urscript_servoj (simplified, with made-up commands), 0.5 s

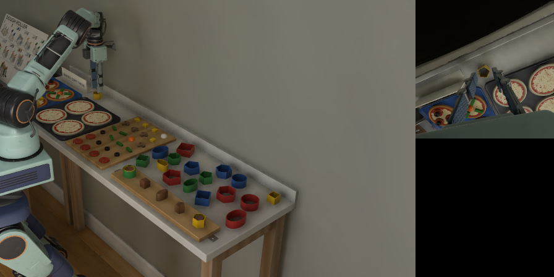R joints -28 60 36 55 -31 73 58, 499 458 61, -1 1 -100, 0 -100 -1, 43. Torso joints 365. Base. Camera -334 -1490 968, 52 71 -48, 82 -57 5
servoj([-0.4940, 1.0477, 0.6263, 0.9654, -0.5473, 1.2712, 1.0204])
rq_move(175)
set_torso([0.365])
set_base([0.000, 0.000, 0.0000])

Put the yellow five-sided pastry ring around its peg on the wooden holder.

servoj([-0.4961, 1.0810, 0.6076, 0.9903, -0.5544, 1.2124, 1.0276])
